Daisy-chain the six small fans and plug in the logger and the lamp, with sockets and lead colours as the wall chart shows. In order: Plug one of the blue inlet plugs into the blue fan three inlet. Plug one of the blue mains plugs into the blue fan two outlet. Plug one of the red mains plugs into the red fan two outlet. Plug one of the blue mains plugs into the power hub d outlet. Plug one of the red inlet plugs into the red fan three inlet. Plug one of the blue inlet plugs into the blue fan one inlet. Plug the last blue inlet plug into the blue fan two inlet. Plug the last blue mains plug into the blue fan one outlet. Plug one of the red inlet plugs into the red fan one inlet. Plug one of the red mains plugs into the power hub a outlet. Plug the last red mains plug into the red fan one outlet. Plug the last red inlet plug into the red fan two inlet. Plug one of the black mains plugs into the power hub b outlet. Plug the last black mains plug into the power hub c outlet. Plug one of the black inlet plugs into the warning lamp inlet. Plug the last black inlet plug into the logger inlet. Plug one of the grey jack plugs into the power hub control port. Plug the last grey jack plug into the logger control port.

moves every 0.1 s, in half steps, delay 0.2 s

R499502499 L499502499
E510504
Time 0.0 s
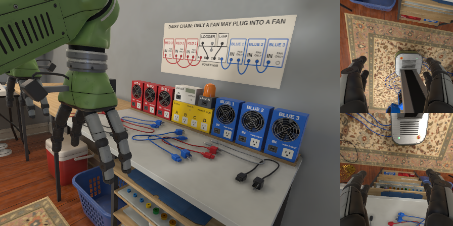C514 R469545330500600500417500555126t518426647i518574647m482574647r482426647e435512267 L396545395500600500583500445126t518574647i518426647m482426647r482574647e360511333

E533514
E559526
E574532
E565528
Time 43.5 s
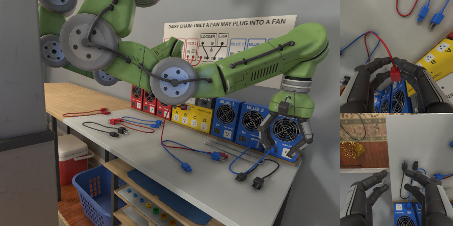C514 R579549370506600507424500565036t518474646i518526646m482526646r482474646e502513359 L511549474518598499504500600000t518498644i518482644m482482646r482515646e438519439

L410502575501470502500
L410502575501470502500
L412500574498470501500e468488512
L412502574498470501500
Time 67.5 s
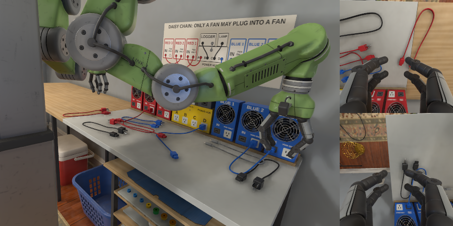C514 R579549370506600506425500566037t518474646i518527646m482526647r482474646e504516359 L408549519506600506425500566037t519526647i518474647m482474646r482526647e407517443

hold
B500501500
B500509500
B499522500
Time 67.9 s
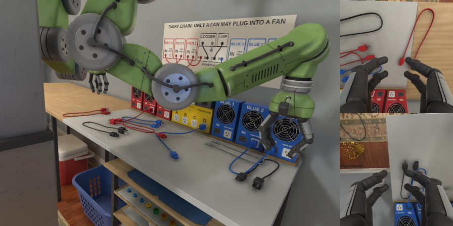C514 R579549370506600506425500566037t518474646i518527646m482526647r482474646e504516359 L407549518506600506425500566037t519526647i518474647m482474646r482526647e407517443

B499537500
B499547500
B499551500
B499546500
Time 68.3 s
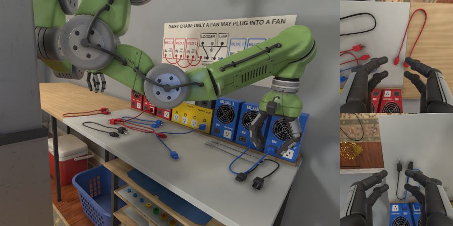C514 R570550377505600507425500566037t518474646i518527646m482526647r482474646e493516367 L398549526505600507425500566037t519526647i518474647m482474646r482526647e397517452

B500534500
B500518500
hold
hold
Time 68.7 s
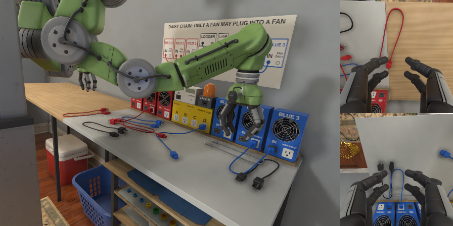C514 R556548389507600506425501566037t518474646i518527646m482526647r482474646e483516377 L385550538507600506425501566037t519526647i518474647m482474646r482526647e386517461

hold
hold
hold
hold
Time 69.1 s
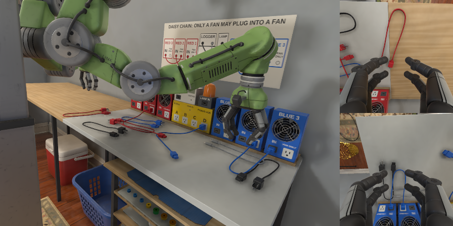C514 R559550386505600507425500566037t518474646i518527646m482526647r482474646e483516376 L387549535505600507425500566037t519526647i518474647m482474646r482526647e386517461

hold
hold
hold
L510502489500502500500t500499500i500501500m500501500r500499500
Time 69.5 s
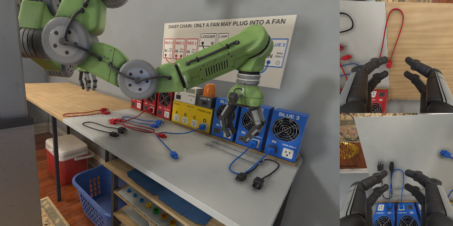C514 R558549388506600506425500566037t518474646i518527646m482526647r482474646e482516376 L386550537506600506425500566037t519526647i518474647m482474646r482526647e386517461

L521506485500506500500t500495499i500507499m500507499r500493499
Re503496501 L545510485500514500500t500499500i500501500m500501500r500499500e510486482
L569512486500520500500
L595514487498528501500
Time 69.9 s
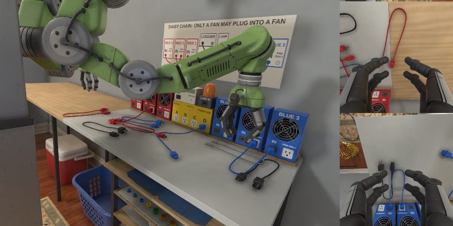C514 R558549387506600506425500566037t518474646i518527646m482526647r482474646e483516376 L391550534506600506428500569030t519523646i518477646m482477646r482523646e387517459

L613516486498534501500
L619514473500538500500
L615514459500538500500
L611514447500540500500
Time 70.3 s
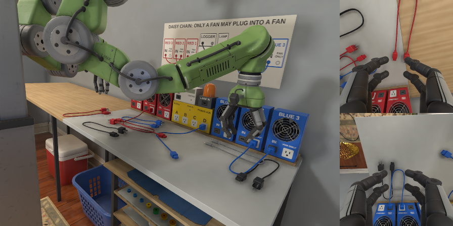C514 R558549387506600506425500566037t518474646i518527646m482526647r482474646e483516376 L413553531505600504445500584034t519525647i518475646m482475646r482525646e392517458

L605514439498540501500
L602514429497542499500
L599514424499542498500
L593514418500542500500
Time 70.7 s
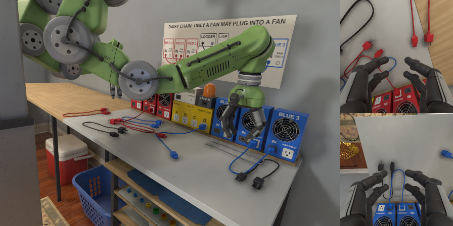C514 R558549387506600506425500566037t518474646i518527646m482526647r482474646e483516376 L435555519504600502471500596034t519525647i518475646m482475646r482525646e396519454

L587514412500544500500
L580516405498546501500
L576516401497546499500
L577516402498546501500
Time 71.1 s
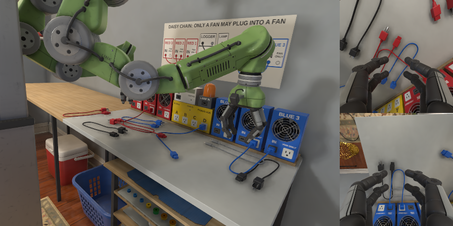C514 R558549387506600506425500566037t518474646i518527646m482526647r482474646e483516376 L454558501503600501502499600034t519525647i518475646m482475646r482525646e398520450

L581516406500546500500
L590516413500546500500
L598518422497544499500
L604520428497540499500
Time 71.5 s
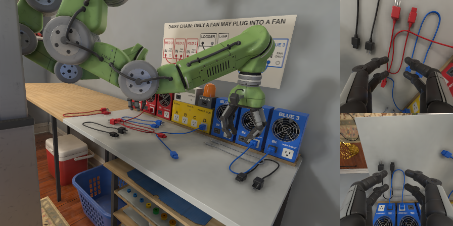C514 R558549387506600506425500566037t518474646i518527646m482526647r482474646e483516376 L471561482502600500533499594034t519525647i518475646m482475646r482525646e404521448

L602526434499534498500
L584538445502528499500
L558550460501520497500
L530548480498512497500
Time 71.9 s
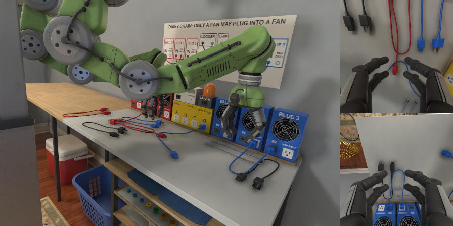C514 R558550387506600506425500566037t518474646i518527646m482526647r482474646e483516376 L491566469500600500556500583034t519525647i518475646m482475646r482525646e418521448

L509536495
L498520501
L497510502
hold
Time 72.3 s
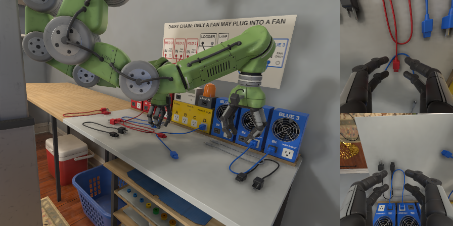C514 R558549387506600506425500566037t518474646i518527646m482526647r482474646e482516376 L495573466501600499560500580034t519525647i518475646m482475646r482525646e420523448

hold
hold
hold
hold
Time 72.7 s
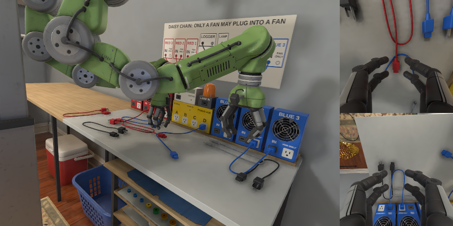C514 R558550387506600506425500566037t518474646i518527646m482526647r482474646e483516376 L495574466501600499560500580034t519525647i518475646m482475646r482525646e420523448

hold
hold
L495502503
hold
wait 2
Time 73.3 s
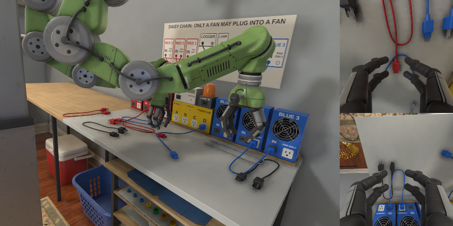C514 R558550387506600506425500566037t518474646i518527646m482526647r482474646e483516376 L495574466501600499560500580034t519525647i518475646m482475646r482525646e420524448

L496510500
L492520502
L492534502
L494540501
L496536500
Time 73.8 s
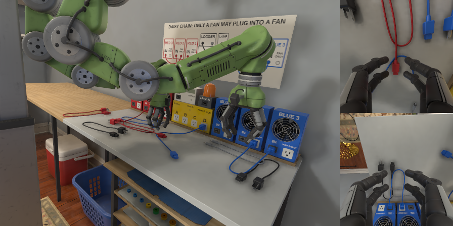C514 R558550387506600506425500566037t518474646i518527646m482526647r482474646e483516376 L494576467501600499560500580034t519525647i518475646m482475646r482525646e419525448

L497526499
L497516499
L497508499
L497504499
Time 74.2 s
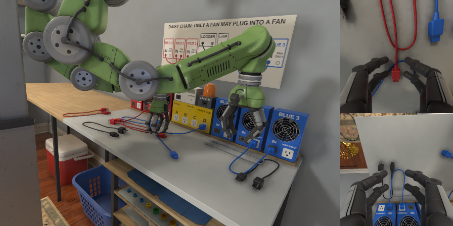C514 R558550387506600506425500566037t518474646i518527646m482526647r482474646e483516376 L494582467501600499560500580034t519525647i518475646m482475646r482525646e418527448

hold
hold
Lt500495500i500505500m500505500r500495500
hold
Lt500495500
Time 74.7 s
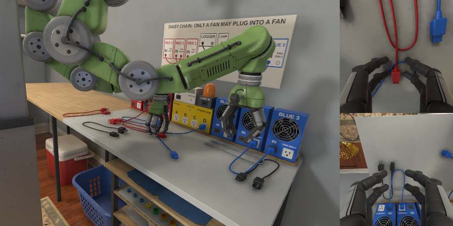C514 R558550387506600506425500566037t518474646i518527646m482526647r482474646e483516376 L494583467501600499560500580032t519524647i518476646m482476646r482524646e418527448

Lt500495500i500505500m500505500r500495500
Lt500495500i500505500m500505500r500495500
Lt500495500i500505500
Lt500495500i500505500m500505500r500498500
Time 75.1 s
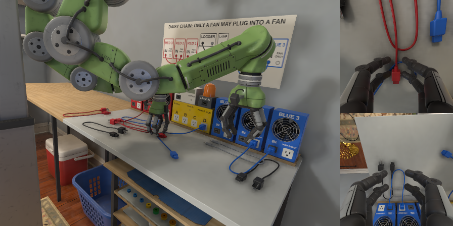C514 R558549387506600506425500566037t518474646i518527646m482526647r482474646e483516376 L494583467501600499560500580019t519517647i518482647m482482647r482518647e418527448

Lt500495500i500505500m500500499r500501500
Lt500495500i500505500m500500499r500500499
Lt500495500i500505500m500499500
Lt500495500i500505500r500499500
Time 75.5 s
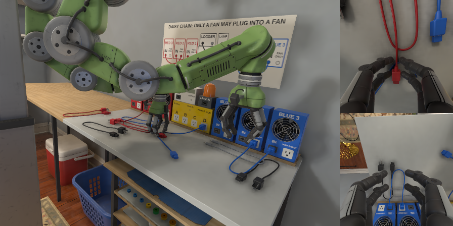C514 R558549387506600506425500566037t518474646i518527646m482526647r482474646e483516376 L494583467501600499560500580007t519511647i518488647m482482646r482519647e418527448

Lt500495500i500505500r500501500
Lt500495500i500505500
Lt500494500i500506500
Lt500493499i500507499
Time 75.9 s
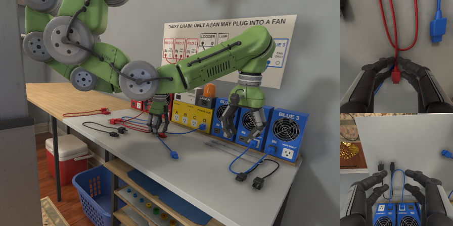C514 R558549387506600506425500566037t518474646i518527646m482526647r482474646e483516376 L494583467501600499560500580001t519507648i518491648m482481647r482519646e418527448

Lt500497498i500509498
Lt500485493i500520490m500517494r500484495
Lt500474485i500534478m500532484r500469485
Lt500466477i500544466m500541474r500459475
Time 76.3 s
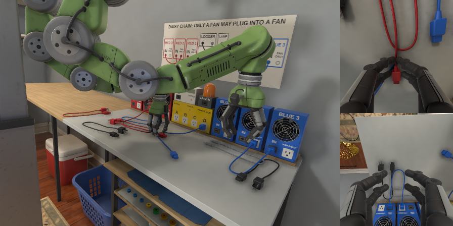C514 R558550387506600506425500566037t518474646i518527646m482526647r482474646e483516376 L494583467501600499560500580000t519507648i518492648m482483647r482518646e418527448

Li500543467
L498496501r500461476
L498488501
L498480501
L499476498
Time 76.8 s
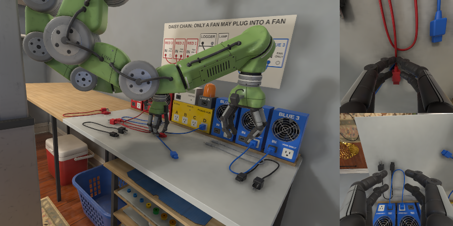C514 R558549387506600506425500566037t518474646i518527646m482526647r482474646e483516376 L494582467501600499560500580000t519506648i518493648m482485646r482516645e418526448

L499482498
hold
L498500501501500502500
hold
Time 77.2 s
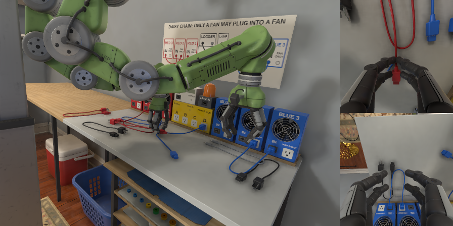C514 R558549387506600506425500566037t518474646i518527646m482526647r482474646e483516376 L494578467502600499560500580000t519506648i518493648m482485646r482516645e418525448

hold
hold
L497492499
L497478499
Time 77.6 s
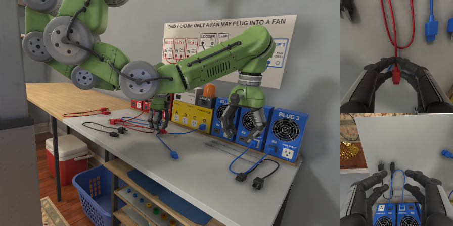C514 R558550387506600506425500566037t518474646i518527646m482526647r482474646e483516376 L494578467501600499560500580000t519506648i518493648m482485646r482516645e419525448

L497460499500498500500
L495444503500494500500
L485428514500486500500
L471420529500480500500
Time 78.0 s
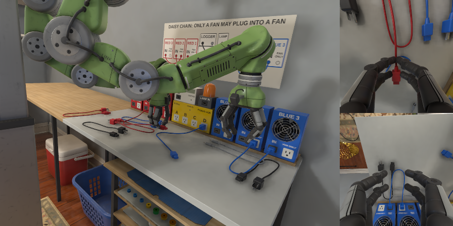C514 R558550387506600506425500566037t518474646i518527646m482526647r482474646e483516376 L493570467501600500559500581000t519506648i518493648m482485646r482516645e419523448

L456430550500474500500
L444446566498470501500
L437464578499468503500
L433476583501466502500
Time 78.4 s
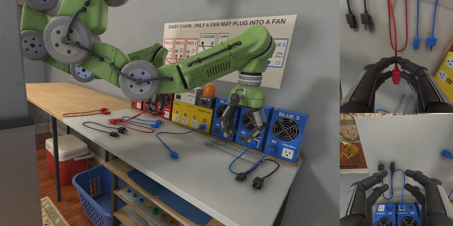C514 R558550387506600507425500566037t518474646i518527646m482526647r482474646e483516376 L486556476502600499544500590000t519505648i518493648m482485646r482516645e415517450

L431484584501464502500
L431484584501462502500
L429488583501460502500
L428494581499460503500
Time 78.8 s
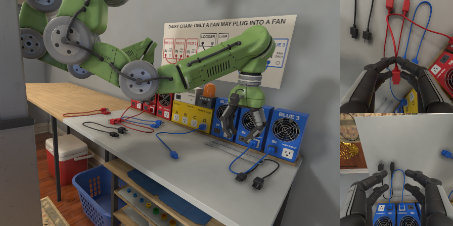C514 R558549387506600507425500566037t518474646i518527646m482526647r482474646e483516376 L473551493502600500520500598000t519505648i518493648m482485646r482516645e410515454

L429500580499460503500t500468478
L428504578501460502500
L428508578502458503500
L427510577501458502500
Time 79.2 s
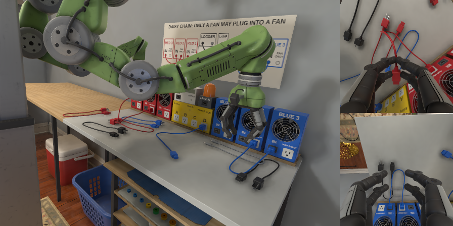C514 R558549387506600507425500566037t518474646i518527646m482526647r482474646e483516376 L458550509501600499492501600000t519505648i518493648m482485646r482516645e406514458

L427512577501460502500
L429514576501462502500
L430514577501462502500
L432516576501462502500
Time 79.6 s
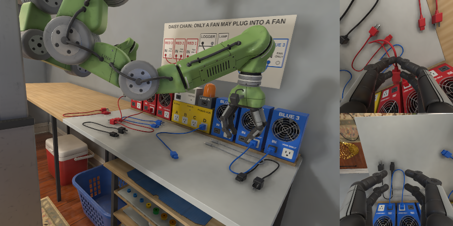C514 R558549387506600507425500566037t518474646i518527646m482526647r482474646e483516376 L444552525500600499464501593000t518505648i518493648m482485646r482516645e404516465

L435524579503464501500
L445534580503466501500
L462552577503468501500
L481568572501470502500
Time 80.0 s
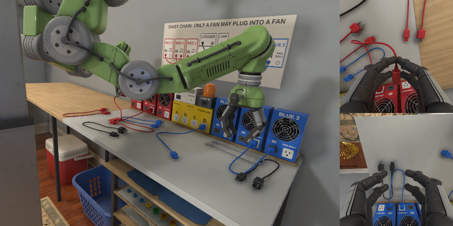C514 R558549387506600507425500566037t518474646i518527646m482526647r482474646e483516376 L431556542500600499441500581000t518505648i518493648m482485646r482516645e402518474

L503576566503474501500
L519568559503478501500
L529548548503486498500
L530526538503494498500
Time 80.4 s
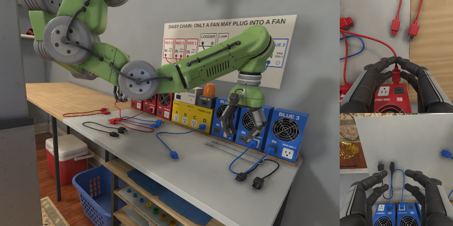C514 R558549387506600506425500566037t518474646i518527646m482526647r482474646e483516376 L430570556499600498426500568000t518505648i518493648m482485646r482516645e404521485

L524512525
L519506516
L512504509
hold
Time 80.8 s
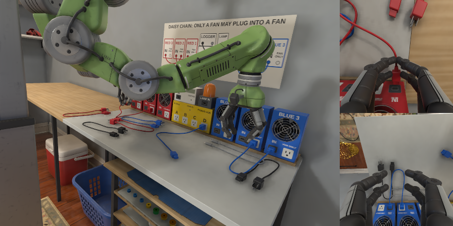C514 R558549387506600506425500566037t518474646i518527646m482526647r482474646e482516376 L435574562499600499424500565000t518505648i518493648m482485646r482516645e407518491

hold
L500502500
hold
hold
hold
